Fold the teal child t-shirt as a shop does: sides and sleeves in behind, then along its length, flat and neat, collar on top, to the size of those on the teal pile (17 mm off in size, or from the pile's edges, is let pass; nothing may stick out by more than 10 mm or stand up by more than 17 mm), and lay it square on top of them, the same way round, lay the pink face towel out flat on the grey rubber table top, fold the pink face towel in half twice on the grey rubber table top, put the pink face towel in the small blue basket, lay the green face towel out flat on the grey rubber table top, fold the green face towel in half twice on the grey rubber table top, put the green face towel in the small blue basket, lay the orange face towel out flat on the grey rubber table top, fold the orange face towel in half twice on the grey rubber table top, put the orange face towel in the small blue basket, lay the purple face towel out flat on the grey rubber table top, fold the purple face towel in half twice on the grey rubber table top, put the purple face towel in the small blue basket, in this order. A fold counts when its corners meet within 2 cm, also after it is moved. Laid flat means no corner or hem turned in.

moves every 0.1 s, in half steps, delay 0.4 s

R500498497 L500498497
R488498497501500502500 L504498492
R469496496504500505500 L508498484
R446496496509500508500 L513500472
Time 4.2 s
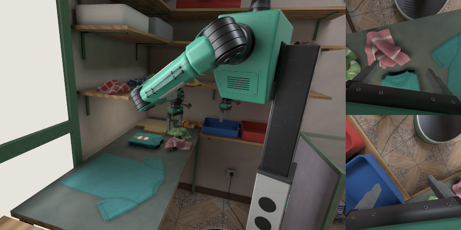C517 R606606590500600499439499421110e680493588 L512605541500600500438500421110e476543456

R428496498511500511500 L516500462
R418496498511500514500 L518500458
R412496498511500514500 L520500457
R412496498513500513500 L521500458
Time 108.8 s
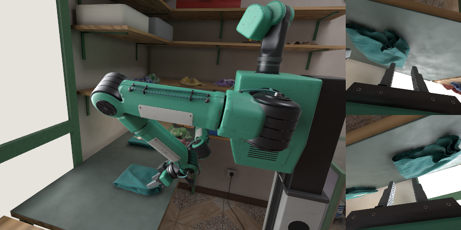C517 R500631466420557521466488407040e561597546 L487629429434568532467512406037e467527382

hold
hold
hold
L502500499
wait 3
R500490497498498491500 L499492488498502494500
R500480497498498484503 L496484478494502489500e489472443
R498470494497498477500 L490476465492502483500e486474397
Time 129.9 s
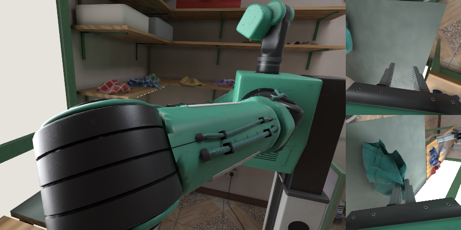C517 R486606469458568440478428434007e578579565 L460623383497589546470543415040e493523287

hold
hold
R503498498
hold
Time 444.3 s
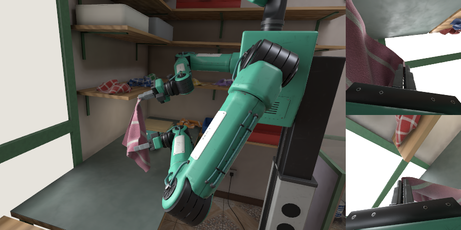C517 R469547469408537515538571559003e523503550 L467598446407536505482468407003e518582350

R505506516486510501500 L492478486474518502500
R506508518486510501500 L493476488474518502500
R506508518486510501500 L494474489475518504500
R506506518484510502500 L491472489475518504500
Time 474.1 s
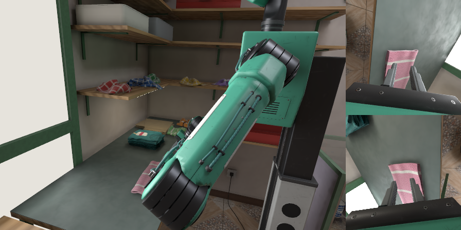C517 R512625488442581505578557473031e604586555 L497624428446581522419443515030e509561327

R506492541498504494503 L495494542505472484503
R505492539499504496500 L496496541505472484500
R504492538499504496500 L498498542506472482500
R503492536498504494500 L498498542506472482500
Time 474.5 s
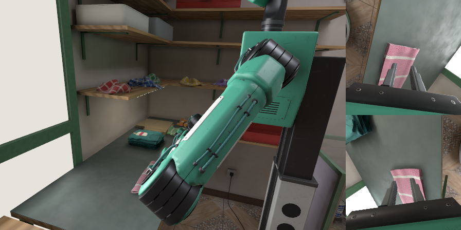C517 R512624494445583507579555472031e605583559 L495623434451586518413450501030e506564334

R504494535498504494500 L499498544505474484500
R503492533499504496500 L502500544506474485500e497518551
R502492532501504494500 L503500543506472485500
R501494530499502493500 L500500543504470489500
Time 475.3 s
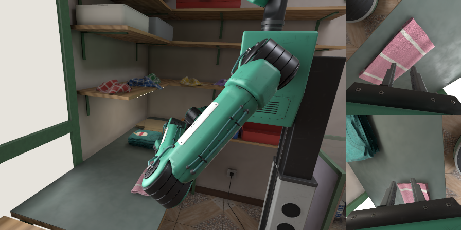C517 R513621510452588508581547466034e608575569 L494623453469595509412475460033e505575356

R501492527501502492500 L503510543502468496500
R500492526501502492500 L504514545502468496500
R500492526502502493500 L504516545502468496500
R501494524502502493500 L504516545502468496500
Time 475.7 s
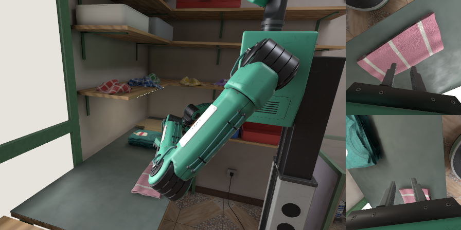C517 R513621516457590508584543465037e607571573 L493624462472596504421479442033e508581369

R500494523501502492503 L507518545502468496503
R499494521501502492500 L509520544503468498500
R499492521499502493500 L510522545503468498500
R499492521501502492500 L508522547502468496500e518502559
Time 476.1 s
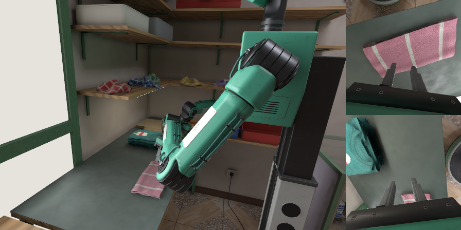C517 R513619523463592509586538465037e606568575 L494627472475597498437483424033e513585383

R498494520501500492500 L509522544502470496500
R497496512501500494500 L507518535503476498500
R499496508502502496500 L507512522502484499500
R501496502 L506504511502492499500
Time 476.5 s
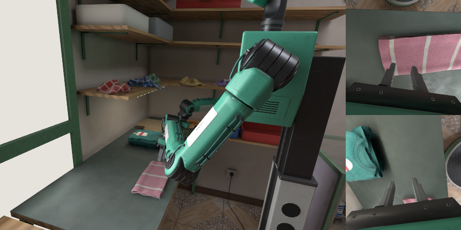C517 R512619528469594510587533464040e605566577 L495631483479598494458485411036e518588396

R502496499500500500500
hold
L500498497
hold
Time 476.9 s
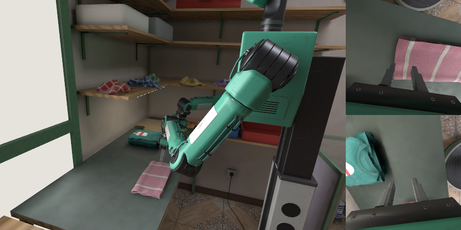C517 R512618533474596511589528463040e603565578 L497636492483598491478487403036e522588405

hold
R499498496 L500498497
L499496496
hold
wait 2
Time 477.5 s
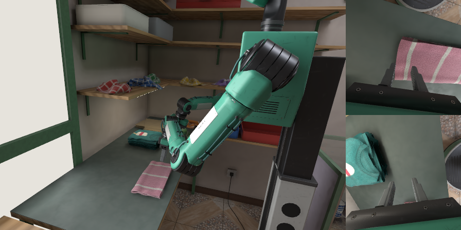C517 R512618533474596511589528463040e603565578 L497637493484598491478488403036e522588406

L504512499499500498500
L507526502498500497500
L507530502498500497500
L506526501498498497500
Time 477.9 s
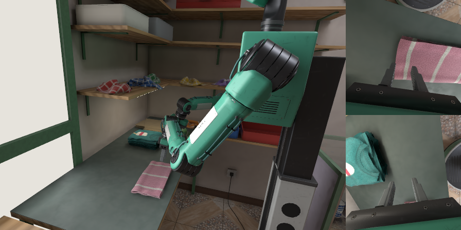C517 R511618533474596511589528463040e603565578 L497636492484598491478488403036e522588406

R502498496 L504516499
L503504498500500500500
hold
hold
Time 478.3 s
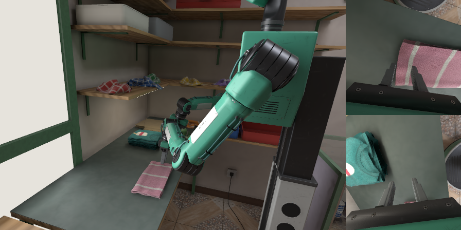C517 R511618533474596511589528463040e603565578 L498642493486598489478487403036e523588407

hold
L502502499
L500504497
L500504497
L500504497
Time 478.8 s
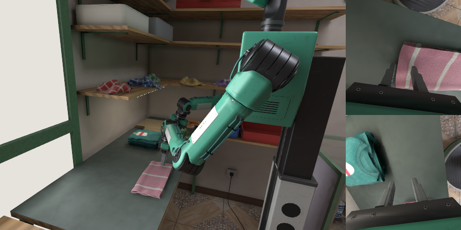C517 R512618532474596511589528463040e603565578 L498643493486598489479486403036e524588408

L500504497
L500502497
L500502497
L500504497
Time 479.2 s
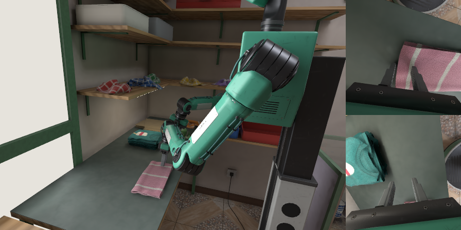C517 R512618532474596511589528463040e603565578 L498644493486598489479486403036e524588408

hold
hold
L500500497500500500494
L499500496
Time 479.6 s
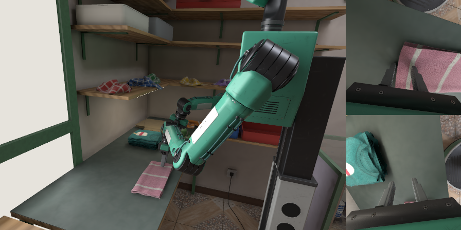C517 R512618532474596511589528463040e603565578 L498645493486598489479486403036e525588408

L498500491500500500493
L498500491500500500493
L500502490
L499502488500500500493
L499502488
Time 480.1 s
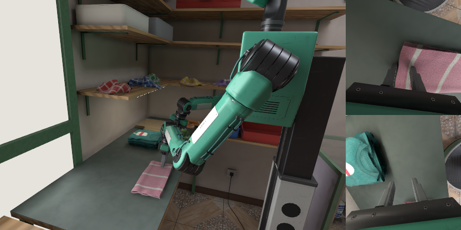C517 R512618532474596511589528463040e603565578 L498646493487598489479486403030e525588408

L497504487500500500493
L497502487
L496504485500500500494
L497504487
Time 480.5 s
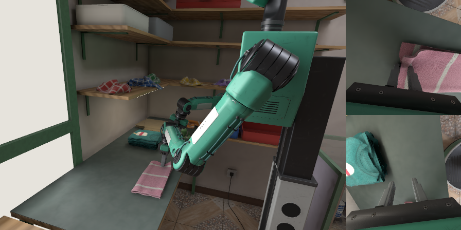C517 R512618532474596511589528463040e603565578 L497646492487598489479486403019e524589407

L497504487498498501497
L499504488
L499506488498500501497
L498504491
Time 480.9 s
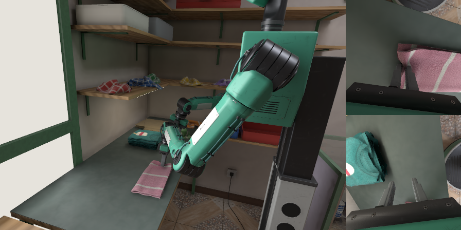C517 R512618532474596511589528463040e603565578 L497645491487599490478487403010e524589405

hold
hold
L498506491497498500497
L498506491497498500504
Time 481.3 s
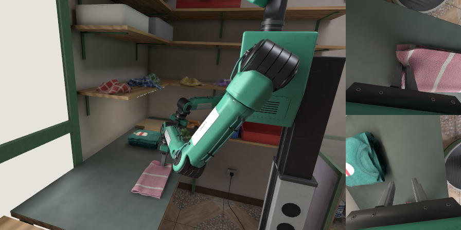C517 R512618532474596511589528463040e603565578 L497645490486599490478487403007e524589404

hold
L497506492
hold
hold
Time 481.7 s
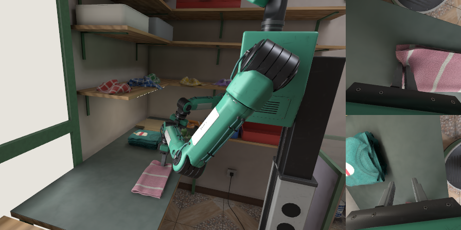C517 R512618532474596511589528463040e603565578 L497644490487599489478486403006e524589405

L497496490504500499500
L497482490509500498500
R500498497 L496468488516500498504
L497458487520500497500
L499454483519500495500
L497454480519498495504
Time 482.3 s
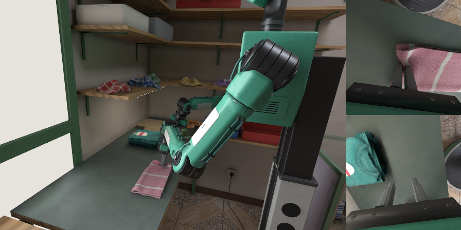C517 R512618532474596511589528463040e603565578 L497643489487599491478489403006e524589404

L494458476521500494500
L493464472519500495500
L494472476516500498500
L496480482512500499500
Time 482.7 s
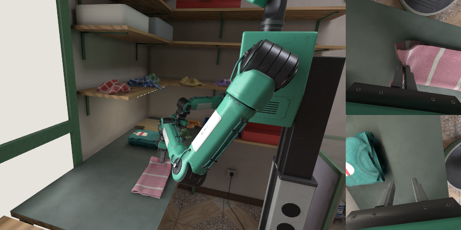C517 R511618532474596511589528463040e603565578 L496636487490599503478501402005e524591395

L500490490
hold
hold
hold
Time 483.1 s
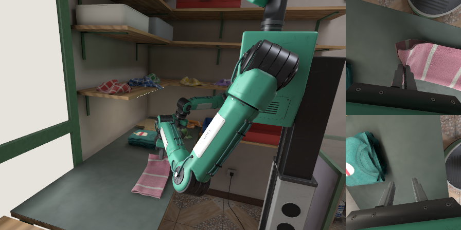C517 R512618532474596511589528463040e603565578 L495628482493598518478516404005e525592385

hold
hold
L499488488506500498500
L497476477512500496500
L493468465519500495500e499496447
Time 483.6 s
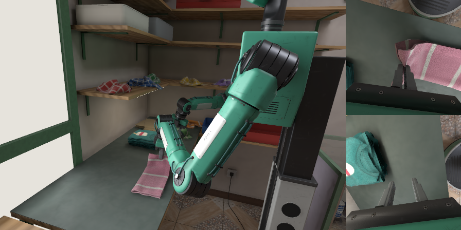C517 R512618532474596511589528463040e603565578 L495627481493598519478517404005e525592383

L492466458522500496500
L490470452524500494500
L489476447524500494500
L488482446524500494500
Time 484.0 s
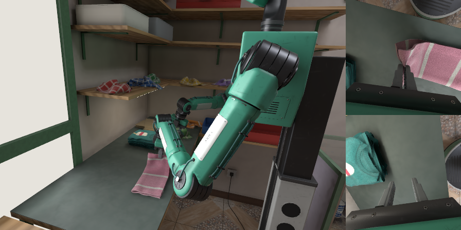C517 R512618533474596511589528463040e603565578 L494625479494597523479521405005e525592380

L487488444522500496500
L487494444522500496500
L489498443524500494500
L489504443524500494500
